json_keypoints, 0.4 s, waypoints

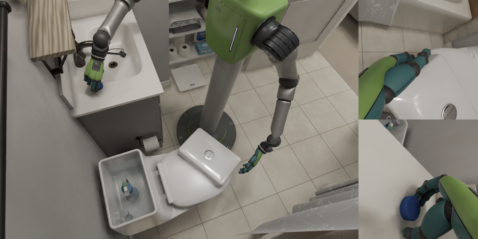R 661 -262 484, 33 -22 -92, 60 80 2, 50, tips 15 6 124, 23 74 125, 6 69 125, -10 40 66, -21 39 60. L 213 416 144, 67 -63 -39, -35 -73 58, 17, tips 69 -87 86, 30 -116 117, 6 -123 124, -19 -117 118, -43 -99 102. Camera 759 494 1364, -31 -36 -88, -79 61 3
{"right": {"points": [621.4, -235.4, 593.7, 640.2, -290.1, 482.9, 682.2, -233.6, 484.5], "thumb": [15.1, 6.1, 124.4], "index": [23.5, 74.4, 125.4], "middle": [6.4, 68.6, 125.4], "ring": [-9.8, 40.2, 66.2], "little": [-21.4, 38.5, 59.9]}, "left": {"points": [133.3, 491.4, 191.6, 206.7, 401.8, 155.1, 219.9, 429.2, 133.5], "thumb": [68.6, -87.3, 86.3], "index": [29.7, -115.7, 117.3], "middle": [5.5, -123.4, 124.3], "ring": [-19.3, -116.5, 118.4], "little": [-42.7, -98.6, 102.1]}}

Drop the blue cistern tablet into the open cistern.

{"right": {"points": [621.1, -236.0, 589.9, 651.7, -274.4, 479.6, 668.0, -252.6, 479.9], "thumb": [16.3, 37.9, 120.2], "index": [23.0, 61.4, 123.0], "middle": [5.4, 54.8, 121.8], "ring": [-9.8, 40.2, 61.5], "little": [-20.4, 40.1, 55.1]}, "left": {"points": [133.4, 491.3, 191.6, 206.9, 401.7, 155.1, 220.1, 429.1, 133.6], "thumb": [68.7, -87.3, 86.2], "index": [29.6, -115.6, 117.3], "middle": [5.2, -123.2, 124.2], "ring": [-19.4, -116.7, 118.3], "little": [-42.8, -98.7, 102.1]}}
